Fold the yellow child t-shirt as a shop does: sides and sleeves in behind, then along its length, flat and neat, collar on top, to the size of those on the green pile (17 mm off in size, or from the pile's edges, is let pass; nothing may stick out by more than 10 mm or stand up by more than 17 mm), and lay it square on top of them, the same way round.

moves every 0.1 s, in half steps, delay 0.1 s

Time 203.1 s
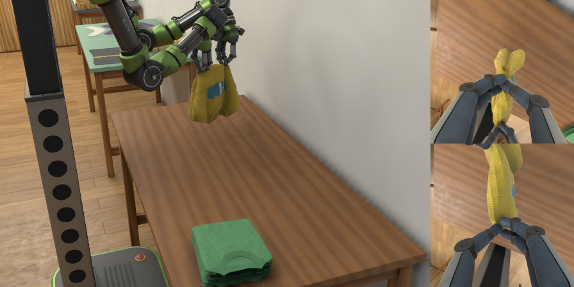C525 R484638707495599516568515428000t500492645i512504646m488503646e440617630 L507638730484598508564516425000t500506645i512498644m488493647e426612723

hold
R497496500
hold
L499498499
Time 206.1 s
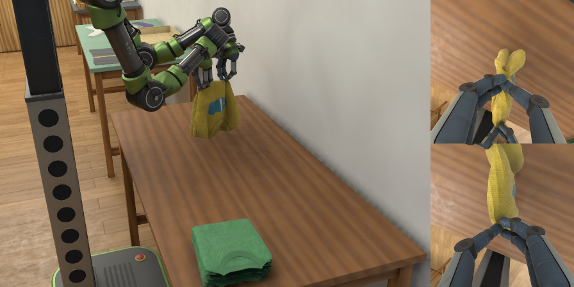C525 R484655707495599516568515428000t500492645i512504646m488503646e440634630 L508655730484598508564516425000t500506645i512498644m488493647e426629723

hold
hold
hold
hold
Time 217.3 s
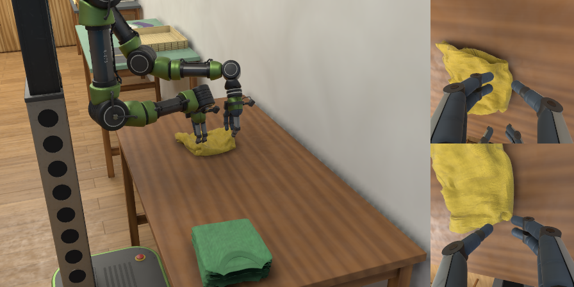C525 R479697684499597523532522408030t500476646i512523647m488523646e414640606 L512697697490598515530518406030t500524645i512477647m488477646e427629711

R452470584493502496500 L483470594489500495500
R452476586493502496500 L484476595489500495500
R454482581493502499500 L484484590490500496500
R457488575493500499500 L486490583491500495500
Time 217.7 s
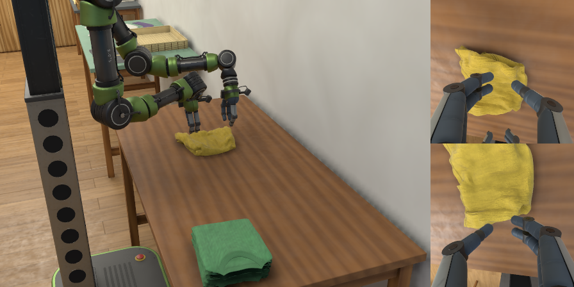C525 R472692697501598518532516407030t500476646i512523647m488523646e417640608 L510692711493599508531510405030t500524645i512477647m488477646e422631716

R461496565493500499500 L488496574493500496500
R464500559 L488500568494500495500
R466502553494500500500 L488502563496500496500
R468502552494500500500 L488504557496500496500
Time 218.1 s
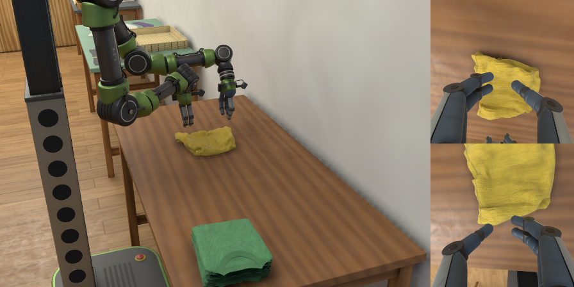C525 R466691708502599513532512406030t500476646i512523647m488523646e421640613 L509691723496600503531505405030t500524645i512477647m488477646e421632721

R469504548494500500500 L489504553
R473506543496500499500 L490506548497500497500
R476508538 L491508544498500496500
R478508535497500500500 L493508540498498496500
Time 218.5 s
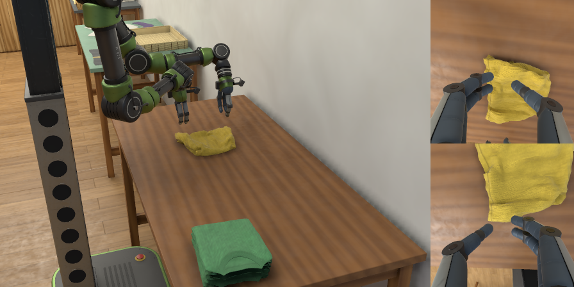C525 R461692716502599510532509406030t500476646i512523647m488523646e423639619 L507691733498600501531502405030t500524645i512477647m488477646e420632724

R481506526497500500500 L494508530497500497500
R488504516 L495504517
L496500507499500499500
hold
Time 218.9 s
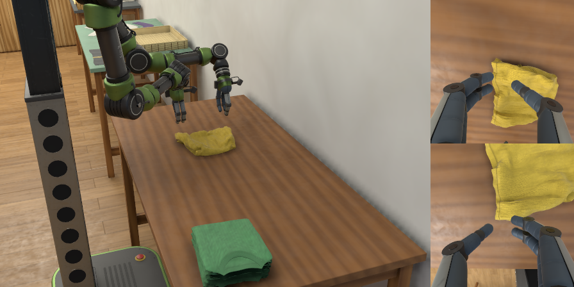C525 R458693721503600508532507405030t500476646i512523647m488523646e425638623 L506693738500600499531500405030t500524645i512477647m488477646e419631727

L499498499
hold
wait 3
L500498497
hold
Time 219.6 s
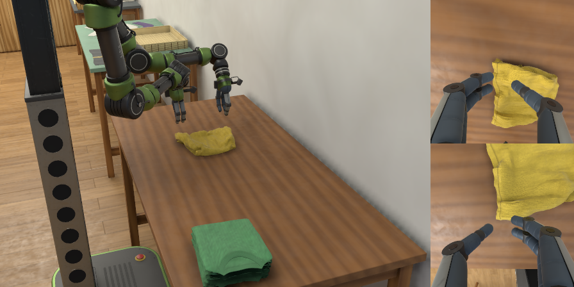C525 R458693722502600508532507405030t500476646i512523647m488523646e425638623 L506693738500600499532499405030t500524645i512477647m488477646e419632726

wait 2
Re500508500 Le503506500
R499498499e500516500 L499496499e503516500
Re501528501 Le500528500
R500496497e501536501 Le501536501
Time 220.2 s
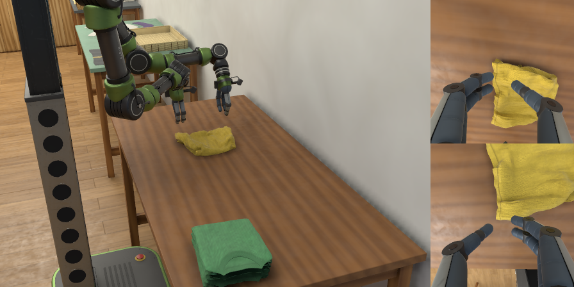C525 R458693721502600508532507405030t500476646i512523647m488523646e425640622 L506693738500600499532499405030t500524645i512477647m488477646e419634726

Re503542503 Le503542500
Re502548504 Le504546501
R499498499e503550506 Le504550501
Re504550507 Le506550503
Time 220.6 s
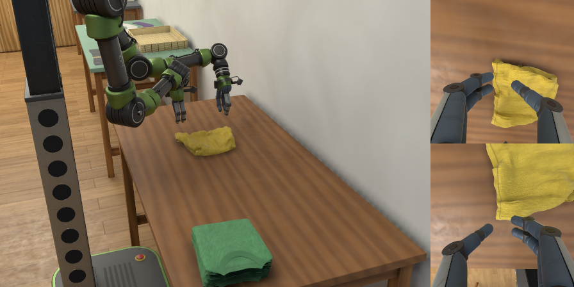C525 R458693721503600508532507405030t500476646i512523647m488523646e425648623 L506693738500600499532499405030t500524645i512477647m488477646e419641726

Re503548508 Le507546501
Re503542508 Le507540501
Re504534507 L497500497e507534501
R499500499 Le507524501
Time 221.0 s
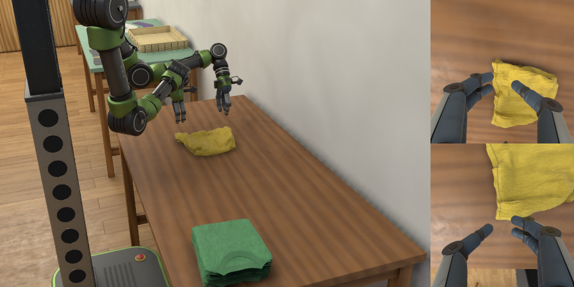C525 R458693721503600508532507405030t500476646i512523647m488523646e425654624 L506693738500600499532499405030t500524645i512477647m488477646e420647727

hold
hold
hold
Rt500501500i500499500 L499500499i500501500
R506506500497500497500t500505500i500495500m500495500 L494504497499500499500t500495500i500505500m500505500
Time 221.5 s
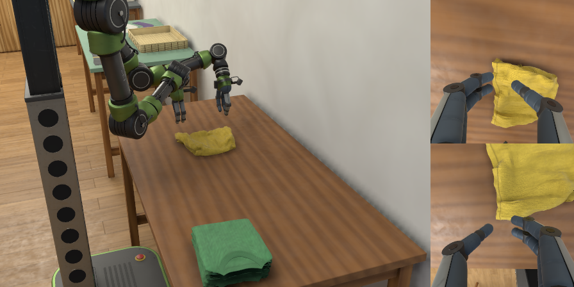C525 R458693721502600508532507405030t500476646i512523647m488523646e425657624 L506693738500600499532499405030t500524645i512477647m488477646e420650727

R513512501493500496500 L490510496496500499500
R521518504489502495500t500505500i500495500 L483516495493500499500i500505500
R524522504487502493500t500503499i500497499 L480522495490500499500t500497499i500503499
R526524505486502492500t500513495i500490497m500491497 L479526496487500499500t500487495i500510496m500510497
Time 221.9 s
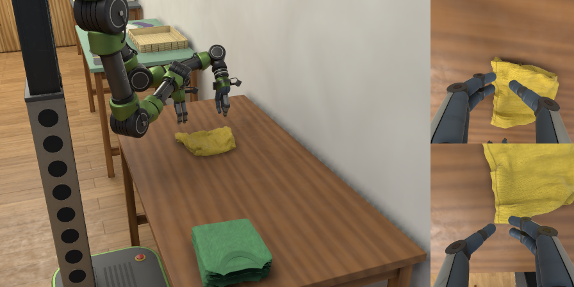C525 R461695722504600504531502405021t500481646i512518647m488519646e426656626 L505695738500600497532497405021t500520645i512482647m488481646e419650727

R527526503486502492500t500505498i500496499m500497499 L480528495487500499500t500495499i500504499m500504499
R526530505484502491500t500511496i500492497m500492497 L480530495486500498500t500488496i500510497m500510497
R524532504481502491500t500494503i500504502m500503502 L480532495486500498500t500502501i500499501m500500501
R519534504480502489500 L484532496484500496500t500506503i500496502m500496502
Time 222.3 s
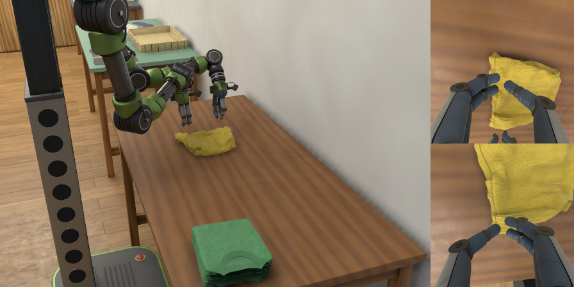C525 R466700723510599494530491405005t500490642i512511644m488512644e429655632 L501700737501599488531488406003t500509642i512490644m488489644e415652727

R511534502480502489500i500505502m500504502 L489534498484500496500
R504536501486500492500 L493536499489500498500
R500536500491500495500 L496536499493500499500
R500536497 L499534499496500499500i500499500
